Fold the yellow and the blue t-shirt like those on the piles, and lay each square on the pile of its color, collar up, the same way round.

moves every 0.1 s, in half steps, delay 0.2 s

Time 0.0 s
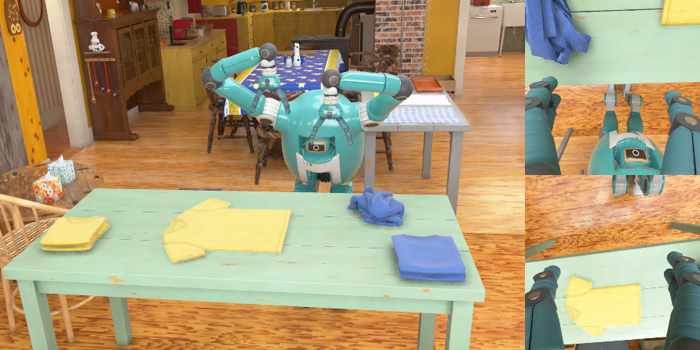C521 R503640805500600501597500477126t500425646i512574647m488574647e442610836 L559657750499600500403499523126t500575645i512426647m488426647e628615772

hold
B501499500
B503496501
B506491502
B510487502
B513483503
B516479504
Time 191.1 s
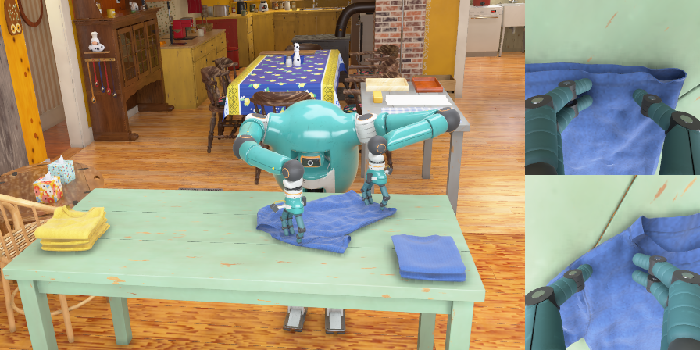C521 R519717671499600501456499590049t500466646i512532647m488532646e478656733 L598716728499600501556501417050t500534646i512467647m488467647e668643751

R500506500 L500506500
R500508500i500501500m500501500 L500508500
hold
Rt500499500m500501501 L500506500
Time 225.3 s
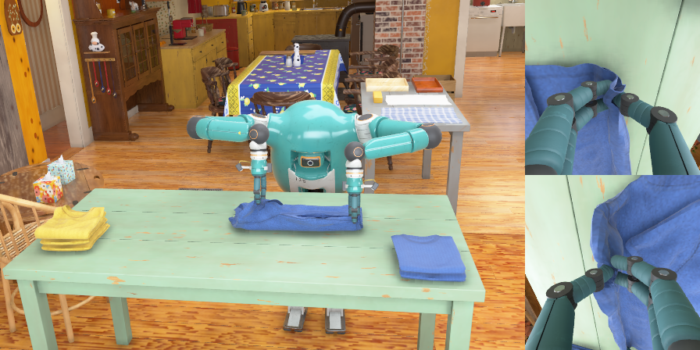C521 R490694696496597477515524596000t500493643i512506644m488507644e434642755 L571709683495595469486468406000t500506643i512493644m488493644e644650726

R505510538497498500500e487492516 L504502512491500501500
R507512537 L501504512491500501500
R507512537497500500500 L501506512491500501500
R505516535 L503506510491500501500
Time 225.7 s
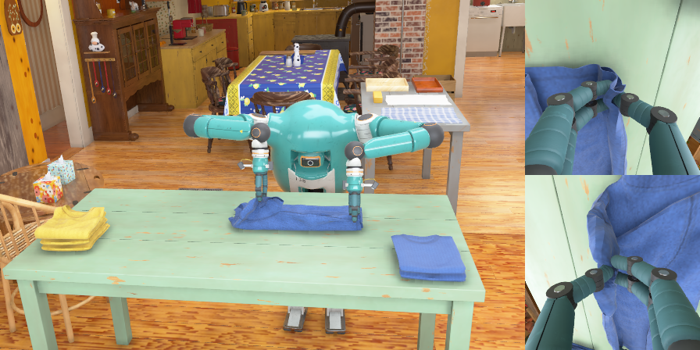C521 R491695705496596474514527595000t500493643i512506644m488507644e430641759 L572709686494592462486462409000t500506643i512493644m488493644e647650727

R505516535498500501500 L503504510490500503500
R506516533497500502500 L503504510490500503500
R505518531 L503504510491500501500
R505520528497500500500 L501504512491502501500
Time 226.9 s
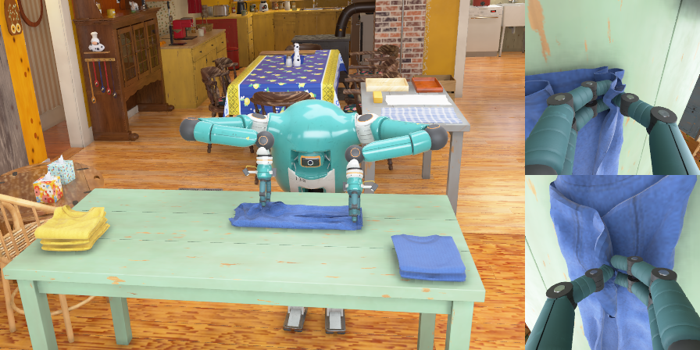C521 R493709723495595470514531594000t500493643i512506644m488507644e425645763 L573713692491583446487445418000t500506643i512493644m488493644e651653730

R502512506 L501504504497500500500
R500508503 L501504502
hold
R500502500
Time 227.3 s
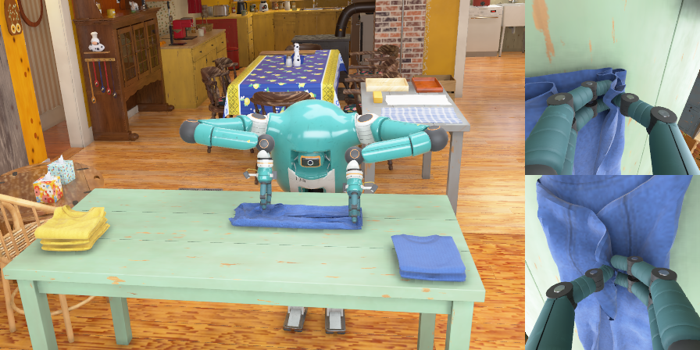C521 R494712725495595470514531594000t500493643i512506644m488507644e425647762 L573714693491582443487443419000t500506643i512493644m488493644e652654730

L500500500
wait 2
R499500496
R499500491 L499500498
R497498490 L499500496
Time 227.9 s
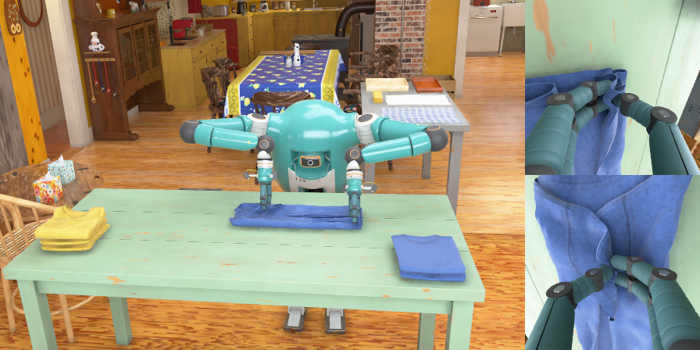C521 R494713725495595470514530594000t500493643i512506644m488507644e425647762 L573714693491582443487443419000t500506643i512493644m488493644e652655730

R497498490 Le500492500
R499498491
R499500496 L499498498
R500500500t500510495i500492497m500492497 L500498500t500489494i500509497m500508497
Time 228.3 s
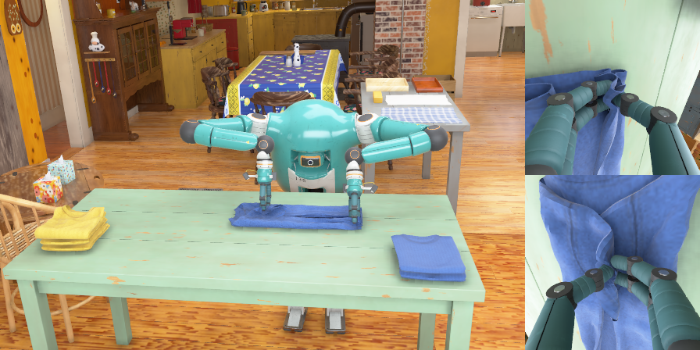C521 R493712722495595470514530594000t500493643i512506644m488507644e425647762 L573714692491582443487443419000t500506643i512493644m488493644e651654730

R500496503t500499500i500502500m500501500 L500496503t500501499i500499500m500499500
R501494504t500490503i500510502m500509502 L501496504t500510502i500492502m500492502
R502496506t500490503i500510502m500509502 L501496504t500510502
R502496506t500487503i500513502m500512502 L502496503t500514502i500488502m500488502
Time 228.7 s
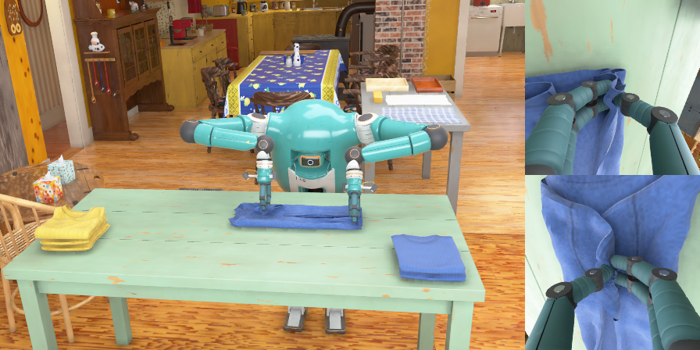C521 R493712722495595470514530594000t500493643i512507645m488508645e426647762 L573714693491582443487443419000t500507643i512493645m488493644e651653730

R501494504t500494501i500506501m500506501 L501496504t500507501i500494501m500494501
R501494504t500494500i500506500m500506500 L500496503t500507500i500493500m500493500
R501496504i500503500m500503500 L500496503t500503500m500496500
R501496504t500495500i500505500m500505500 L501496504t500505500i500494500m500494500
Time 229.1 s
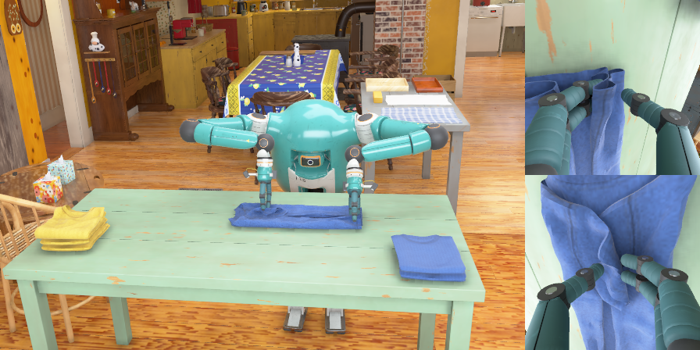C521 R493711724495595470514530594021t500481646i512519647m488518647e425646762 L573713693491582443487443419020t500520645i512483647m488482646e652653731

R502496506t500496500 L501496504
R502496506 L501496504
R501496504 L500496503
hold
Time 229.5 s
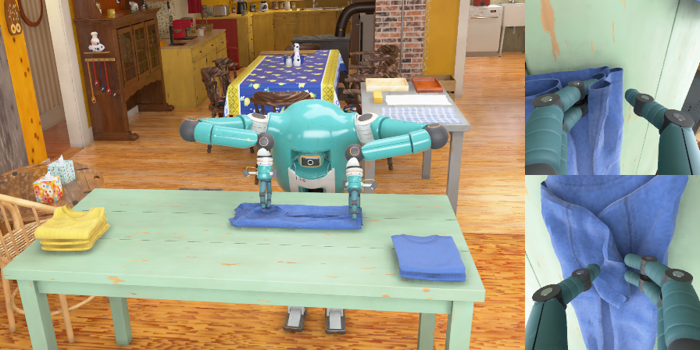C521 R494710725495595470514531594030t500476646i512523647m488523647e425646763 L573712694491582443487443419030t500524645i512477646m488477646e652652731

L500498500
R500500500
L500500500
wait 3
R501494502 L500496503
R502490506502500499500i500501500m500501500 L502490506503500500500i500499500
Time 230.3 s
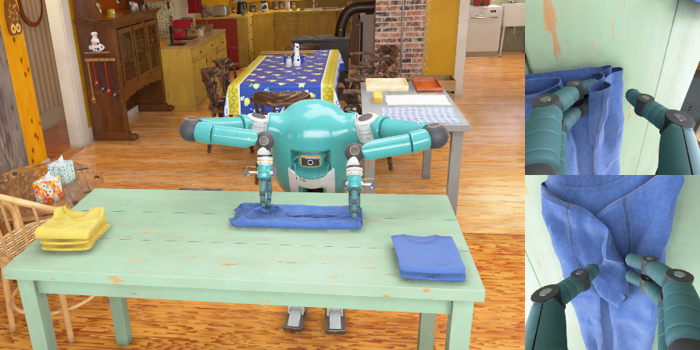C521 R494710725495595470514530594032t500475646i512524647m488524647e425646763 L573711695491582443487443419032t500525645i512476646m488476646e652652731

R501484509504500499500 L501486509
R501478512504500499500t500499500 L503482510504500499500t500501500m500499500
R501474512504500499500e500480507 L504478512506500498500
R502472513506502498500i500501500m500501500e500480507 L502474513507498500500i500499500
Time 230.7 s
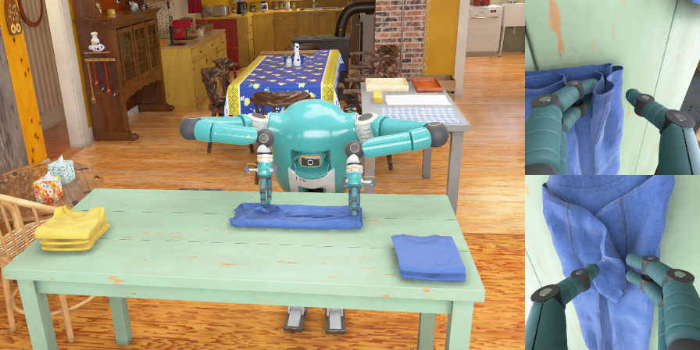C521 R494707727495596472514529595032t500475646i512524647m488524647e425644763 L573709696491583445487444418032t500525645i512476647m488476646e652651731

R503472515509502499500t500499500e499482506 L501474512507500500500t500501500m500499500
R502474516509504499500i500501500m500501500 L499474508509502499500t500501500i500499500m500499500
R498478514507514495500 L491478504510512493500i500499500
R495484513505526494500t500499500i500501500m500501500 L483482500509526489500t500501500i500499500m500499500
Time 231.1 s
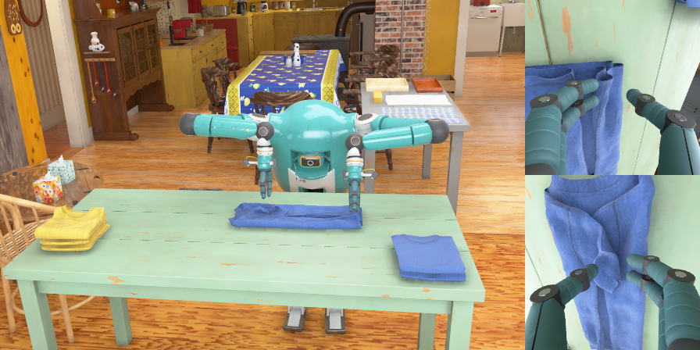C521 R494701730496597477516524596034t500474646i512525647m488525647e425640765 L574703699492586449487449415034t500526645i512475647m488475647e653648732

R491486511504530495500 L470482499511530487500e472482485
R486486512504532495500t500499500i500501500m500501500 L456484500511530487500t500501500i500499500m500499500
R482488513503532493500 L444486500510530486500
R479490512503532493500t500499500i500501500m500501500 L437486501510530486500t500501500i500499500m500499500
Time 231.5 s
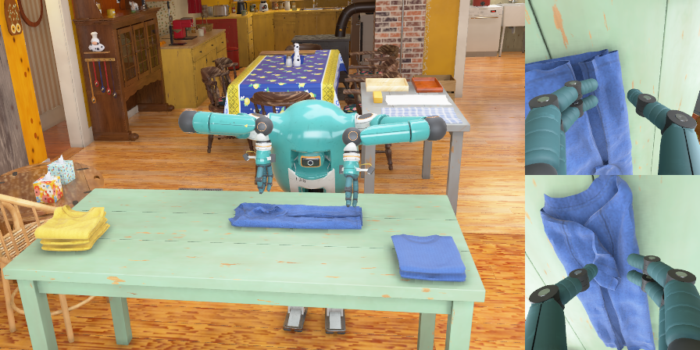C521 R493697733496598481535519592036t500473646i512526647m488526647e425638767 L568699699491590458467457416036t500527645i512474647m488474647e650645731

R479492512505532494500 L428486499511530487500
R481492511505530494500i500501500m500501500 L424488500511530487500t500501500i500499500m500499500
R481492511503532493500 L422492501510530486500
R483494510503532493500t500499500i500501500m500501500 L423492503510530486500t500501500i500499500m500499500
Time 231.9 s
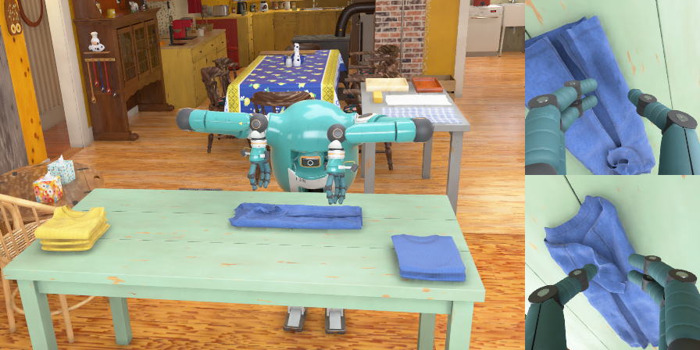C521 R488695736496599485557514581038t500472646i512527647m488527647e422637771 L554696699491594468444468423038t500528645i512473647m488473647e636643723

R486496508505530494500 L425494504509530489500e417492483
R490498507505530494500 L429496504509530489500e419490489
R496500508504530495500 L435498505507530490500
R500500507502530496500e501492504 L439500504507528493500
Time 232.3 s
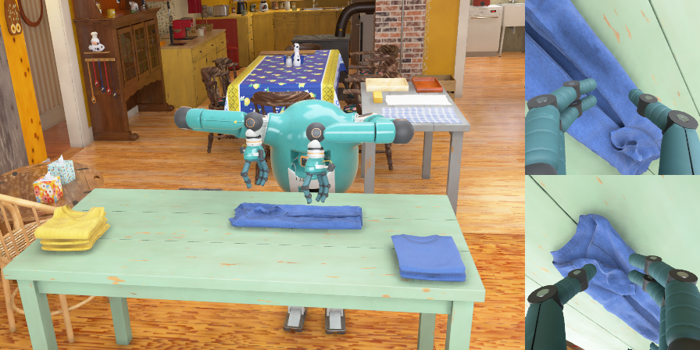C521 R485693738498599489575509565039t500471646i512528647m488527647e419637776 L537695700495597477425481437039t500529645i512473647m488472647e617642717

R502502506503530498500 L442502504507528495500
R503504505503528498500 L443502506507528495500
R502506503503528498500 L443504506508528497500
R503508505503528498500 L440506506506528498500
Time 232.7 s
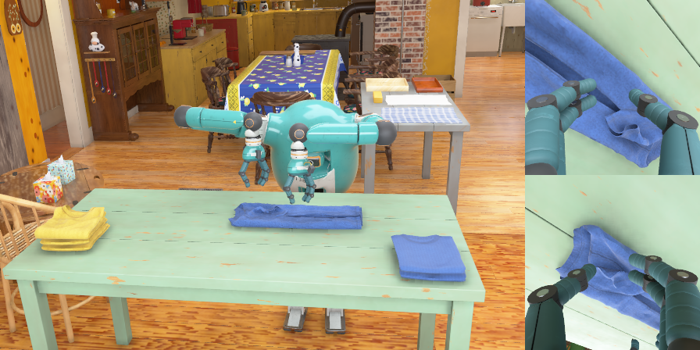C521 R485694739498600492589506546039t500471646i512528647m488528647e419636777 L523695701496599483412489454039t500529645i512472647m488472647e601642715

R506510505503528498500 L443508506505528497500
R508512504503528498500 L443508506505528497500
R507514503503528498500 L443512506507528495500
R508514501503528498500 L441514507508528497500
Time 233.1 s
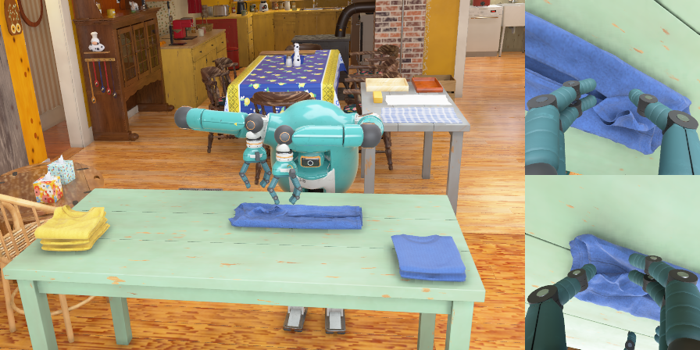C521 R486696740498600495597503526039t500471646i512528647m488528647e419637775 L510696703496599489404494474039t500529645i512472647m488472647e588644716

R511516502503528498500 L444514508506528498500
R513518501503526498500 L446514506505528497500
R513516501503524498500 L451514507505524497500
R511514502502522499500e507496490 L457512506503520498500
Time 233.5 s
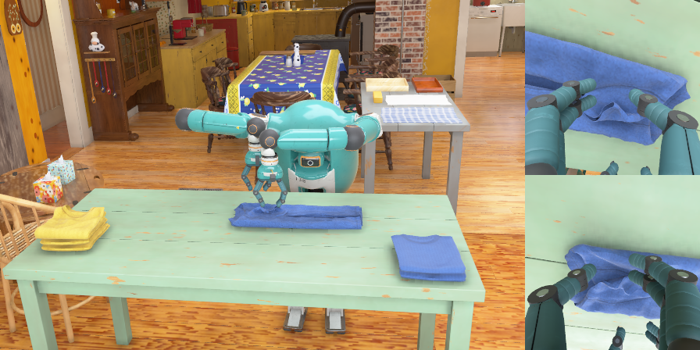C521 R488699741498600498600502504039t500471646i512528647m488528647e420638773 L498699704498600495400497495039t500529645i512472647m488472647e574647720

R510514500502518499500 L465510505503518498500
R510510500502514499500 L472510505502514499500
R507508500502510499500 L480508502503510500500
R504506499502506499500 L486506500503508500500
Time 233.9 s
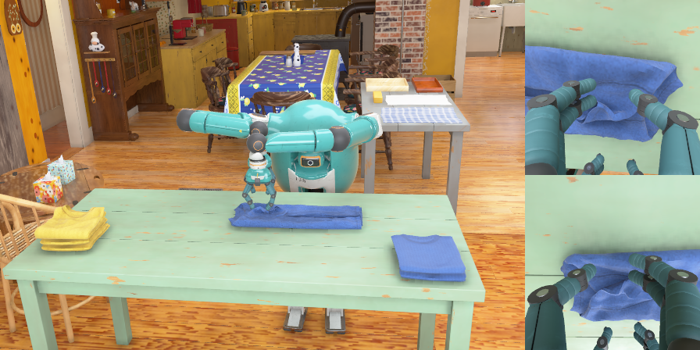C521 R491702741499600500599501489039t500471646i512528647m488528647e422638770 L489702706500600499401500511039t500529645i512472647m488472647e562649725

R503504500 L491502501500504500500
R501502502500502500500
R500500500 L500500500
hold
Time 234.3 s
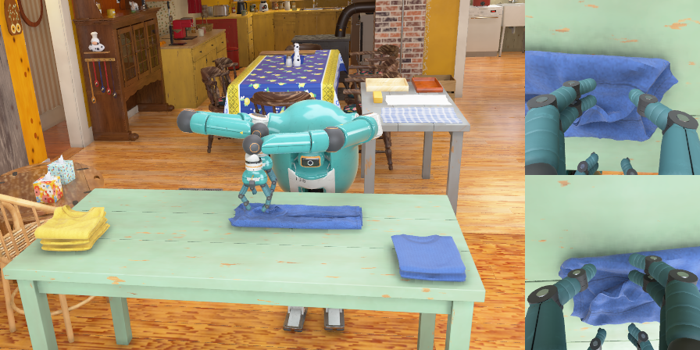C521 R492703741500600501599500485039t500471646i512528647m488528647e423638769 L486703706500600500401500515039t500529645i512472647m488472647e557650728

hold
B501495500
B502487500
B503479500
B505474501
